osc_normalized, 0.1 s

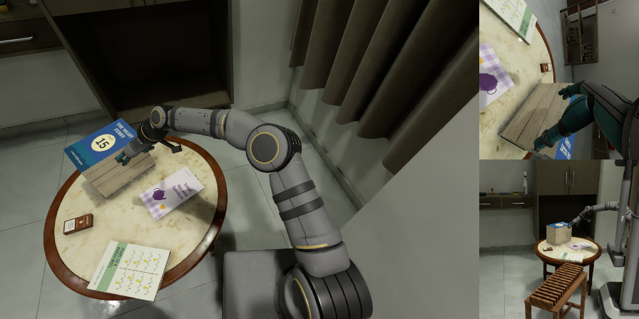R 478 462 654, 44 30 -85, -56 83 0, 81, tips 13 -10 103, 20 89 104, 5 90 105. Base. Camera 14 156 1230, 60 -3 -80, -5 -100 0

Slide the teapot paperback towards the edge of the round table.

[0.014, -0.003, -0.130, 0.000, 0.000, 0.000, -1.00, 0.000, 0.000, 0.000, 0.000, 0.000, 0.000, 0.000, 0.000, 0.000, 0.000, 0.000, 0.000]
